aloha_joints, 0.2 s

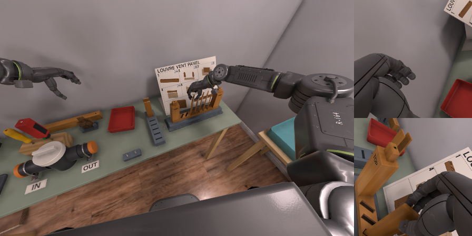R joints 90 48 -104 82 119 -40 -39, 596 -188 983, 3 8 -100, 53 85 8, 14, tips 13 25 105, 20 52 106, 5 52 105, -8 34 53, -18 33 46. L joints 62 68 -42 101 82 -66 2, 563 327 1141, 16 -8 -98, -89 42 -18, 66, tips 12 0 104, 18 -78 106, 3 -79 105, -11 -79 102, -23 -80 90. Torso joints 769. Base. Head -10 52. Camera 128 -13 1432, 60 -11 -79, -18 -98 0
[1.089, 1.188, -0.732, 1.754, 1.435, -1.154, 0.031, 0.82, 0.012, 0.000, 0.104, 0.018, -0.078, 0.106, 0.003, -0.079, 0.105, -0.011, -0.079, 0.102, -0.023, -0.080, 0.090, 1.574, 0.846, -1.821, 1.432, 2.070, -0.702, -0.689, 0.18, 0.013, 0.025, 0.105, 0.020, 0.052, 0.106, 0.005, 0.052, 0.105, -0.008, 0.034, 0.053, -0.018, 0.033, 0.046, 0.769, 0.000, 0.000, 0.000, -0.176, 0.906]

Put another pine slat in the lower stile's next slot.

[1.089, 1.188, -0.732, 1.754, 1.435, -1.154, 0.031, 0.82, 0.012, 0.001, 0.105, 0.018, -0.078, 0.106, 0.004, -0.079, 0.105, -0.010, -0.079, 0.102, -0.024, -0.080, 0.090, 1.579, 0.848, -1.822, 1.439, 2.067, -0.704, -0.682, 0.17, 0.013, 0.026, 0.105, 0.020, 0.052, 0.106, 0.005, 0.052, 0.105, -0.008, 0.034, 0.054, -0.018, 0.033, 0.049, 0.769, 0.000, 0.000, 0.000, -0.176, 0.906]
